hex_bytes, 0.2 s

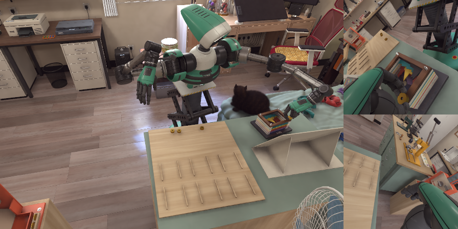R -100 615 842, 0 100 0, -27 0 -96, 96, tips 15 -12 123, 21 106 124, 4 106 125, -13 107 122, -28 104 102. L 685 824 918, 1 100 0, 100 -1 -2, 17, tips 15 -32 125, 23 -62 125, 6 -64 125, -10 -43 56, -22 -41 51. Base. Camera 925, 0 66 75, 100 0 0

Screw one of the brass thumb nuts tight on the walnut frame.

80080080080080080000080080080080080080080080080080080080080080080080080A7F17F97FF624D5B8198818268097BD8167FE7AC822800800800800800800800800800
